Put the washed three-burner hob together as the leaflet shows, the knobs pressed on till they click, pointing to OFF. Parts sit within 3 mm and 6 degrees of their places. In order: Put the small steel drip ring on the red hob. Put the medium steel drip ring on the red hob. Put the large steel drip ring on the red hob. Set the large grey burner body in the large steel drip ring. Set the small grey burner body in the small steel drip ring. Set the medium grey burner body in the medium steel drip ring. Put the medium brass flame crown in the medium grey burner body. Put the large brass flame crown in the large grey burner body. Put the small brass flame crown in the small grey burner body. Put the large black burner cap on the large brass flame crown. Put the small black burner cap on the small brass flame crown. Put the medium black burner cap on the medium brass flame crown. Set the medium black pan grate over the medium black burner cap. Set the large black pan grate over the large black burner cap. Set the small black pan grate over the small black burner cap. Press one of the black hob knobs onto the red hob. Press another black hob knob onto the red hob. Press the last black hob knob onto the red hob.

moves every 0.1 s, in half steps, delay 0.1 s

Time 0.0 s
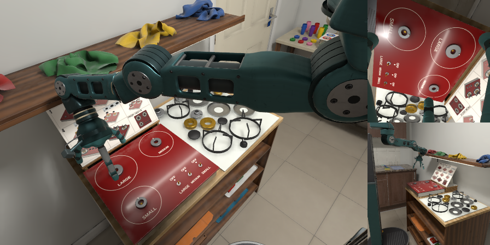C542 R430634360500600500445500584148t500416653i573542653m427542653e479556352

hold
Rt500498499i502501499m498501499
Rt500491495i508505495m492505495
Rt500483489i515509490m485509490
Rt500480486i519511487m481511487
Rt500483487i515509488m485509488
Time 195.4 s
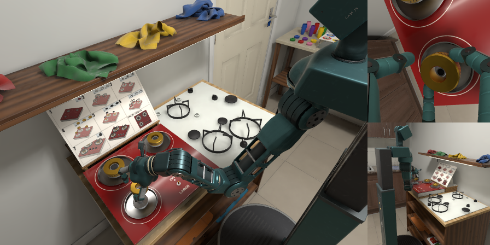C542 R446669353453587511586548482060t500468650i536521652m464521652e534674359

R501522494
hold
hold
hold
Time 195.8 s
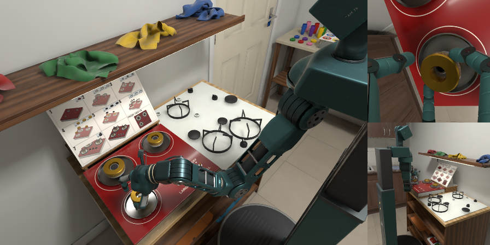C542 R446673352452587510586549483060t500468650i536521652m464521652e536675359

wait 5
R499500498
R497504497499500498500
R496504495
R497504497
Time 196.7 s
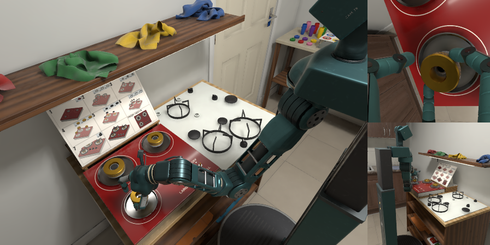C542 R446674351453588509586548482060t500468650i536521652m464521652e535675359

R499504498
R500508500
R500510500
R500512500
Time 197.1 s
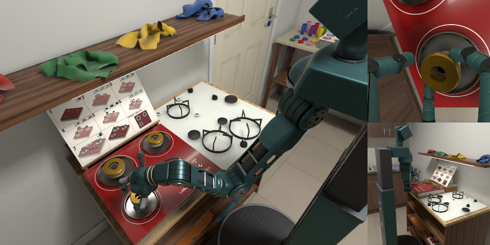C542 R445676351453588509586548482060t500468650i536521652m464521652e536676359

R500512500
R501512502
R501510502
R500508500
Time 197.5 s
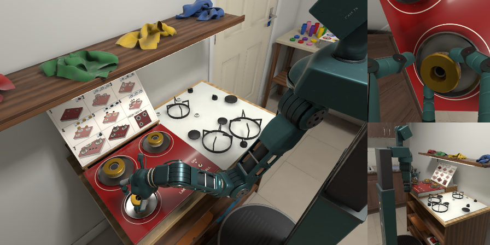C542 R446678351453588509586548482060t500468650i536521652m464521652e537676360

R500504500
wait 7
Rt500499501
Rt500495501i492496498m507496498
Rt500488502i501500500m499501500
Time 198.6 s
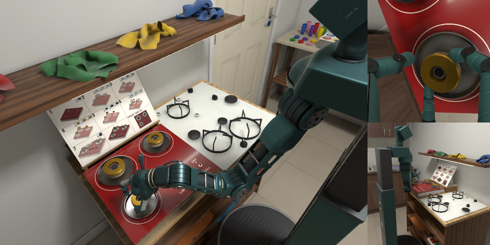C542 R445679351453588509586548482060t500468650i536521652m464521652e538677360

Rt500485502i505503501m494503501
Ri506503500m494503500
Ri506503500m495503500
Ri503502500m498501500
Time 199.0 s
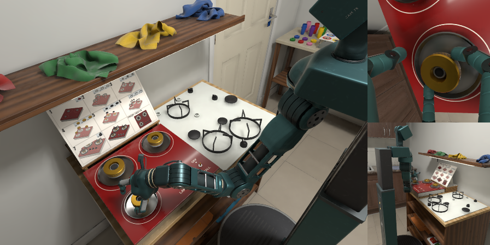C542 R445679351453588509586548482077t500453652i540523652m459524652e538677360

Ri501500500
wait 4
R501486502t500496500i503502500m497502500
R503470503t500494500i504502500m496502500
R501454517500504500500t500495500
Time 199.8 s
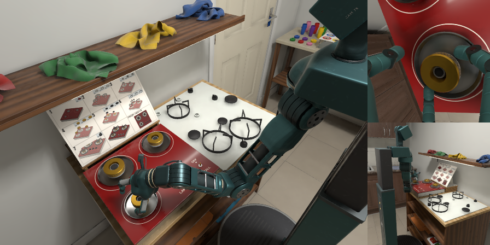C542 R446677351453588509586548482083t500450653i543525652m457525653e536676360

R504452536502508499500
R508456566500514497500
R513466591499520496500
R519474604496524495500
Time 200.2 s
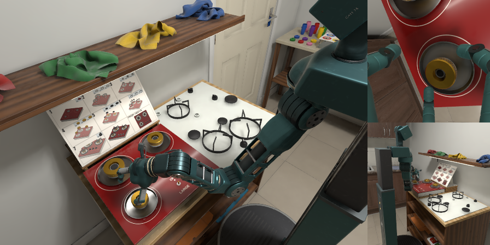C542 R447668361455588513585547476089t500447653i546526652m454526653e532673362

R523478606496526495500
R530482605496526495500
R534484604498526494500
R540488602498526494500
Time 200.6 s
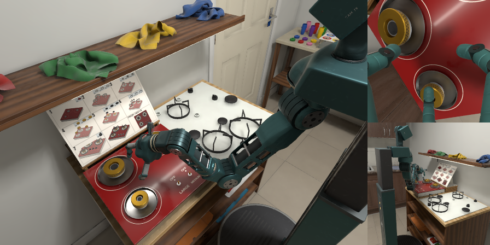C542 R452664383460590517581544460089t500447653i546527652m454526653e529672371

R545490598496526495500
R551492598496526495500
R554494596496526495500
R555494595496526495500
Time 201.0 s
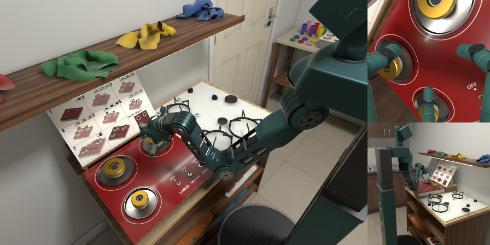C542 R462662404467592522573540444089t500447653i546527652m454526653e529672380

R557496593495526494500
R558498595495528494500
R556500596495528494500
R554500596496528495500
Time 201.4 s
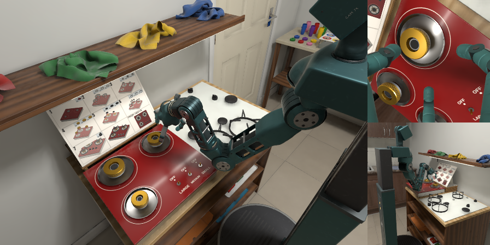C542 R474661423474594523562535430089t500447653i546527652m454526653e530672390

R552502597496528495500
R552504597495528494500
R552506597495528494500
R549506597495526494500
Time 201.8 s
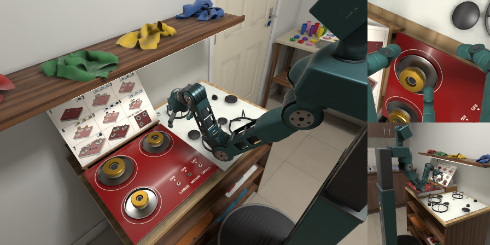C542 R485662443482596524548529418089t500447653i546527652m454526653e532670402

R549508597495526494500
R549508597493526495500
R552510597495526497500
R552512597495524497500
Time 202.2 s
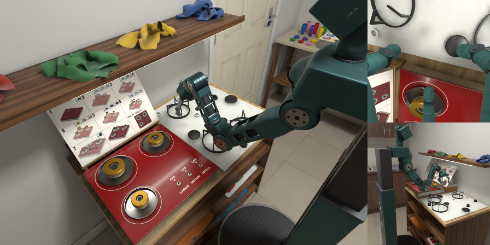C542 R496664463490597522533524409089t500447653i546527652m454526653e536667413

R554514596495522497500
R555516592495522497500
R557518591495522497500
R560520588495522497500
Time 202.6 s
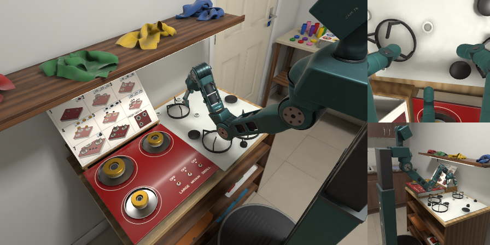C542 R507667483496598518518518403089t500447653i546527652m454526653e541663423

R564522587493520498500
R569524583493520498500
R572524578494520499500
R576526572494520499500
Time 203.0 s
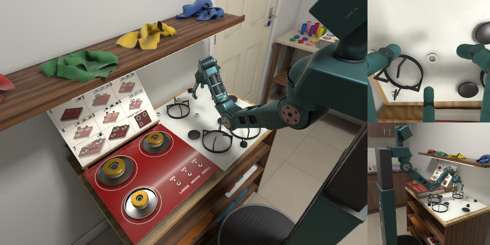C542 R521672500500599513504512401089t500447653i546527652m454526652e548658433

R580528569493520501500
R584530563493520501500
R588532559493520501500
R590536552494520502500
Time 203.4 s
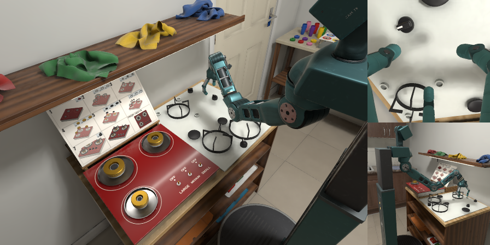C542 R538678514501600507489507401089t500447653i546527652m454526653e557654440

R588538547494520502500
R580540537494518502500
R568536529496516501500
R550536516498510501500
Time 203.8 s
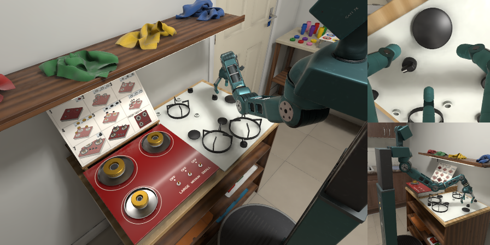C542 R555686523500600501476501403089t500447653i546527652m454526653e565651445

R532532507498506501500
R515520503
R504506502
hold
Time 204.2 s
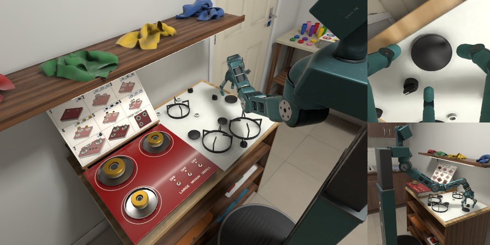C542 R561691525499600500472500404089t500447653i546527652m454526653e568651445

hold
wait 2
R499502498
hold
hold
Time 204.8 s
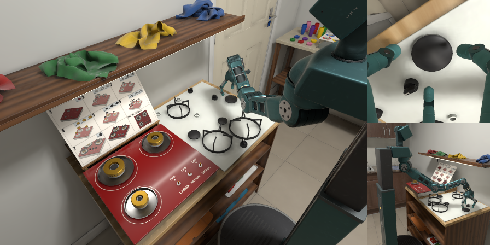C542 R561692525500600500472500404089t500447653i546527652m454526652e568651445

hold
R501518494500502500500
R501536489502504499500
R500544490
R499538498
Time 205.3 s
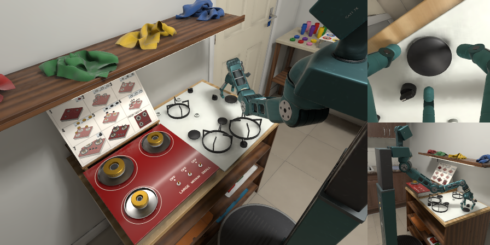C542 R561697523500600501470501404089t500447653i546527652m454526653e568655443

R500530500
R500520500
R500510500
R500506500
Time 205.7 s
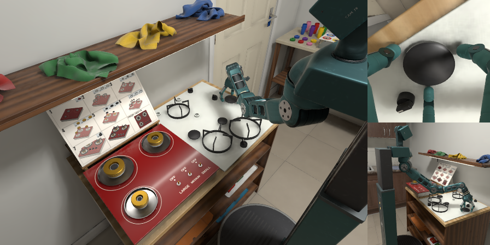C542 R561702523500600501470501404089t500447653i546527652m454526653e568655442

hold
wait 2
Rt500506500i495497500m505497500
Rt500511500i490494500m510494500
Rt500512500i490494500m510494500
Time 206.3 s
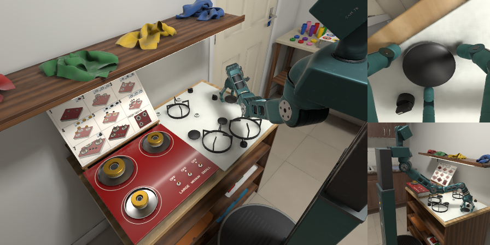C542 R561702523500600501470501404080t500452653i542524652m458524653e568656442

Rt500512500i490494500m510494500
Rt500502500i498499500m502499500
Rt500505498i492496498m508496498
Rt500509498i487493497m513493497
Rt500511497i486492496m514492496
R500492500i487492497
